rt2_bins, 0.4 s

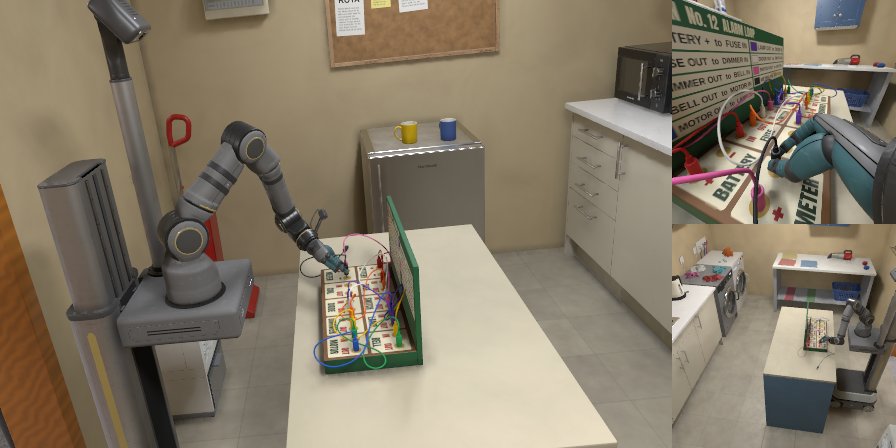R 430 140 67, 71 -3 -70, 2 -100 6, 2, tips 13 29 104, 13 49 106, 5 38 53. Base. Camera 448 -1255 756, -2 93 -37, 100 -2 -9

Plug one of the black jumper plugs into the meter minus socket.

0 128 128 127 128 128 128 255 127 126 129 128 130 129 128 128 128 128 128 128
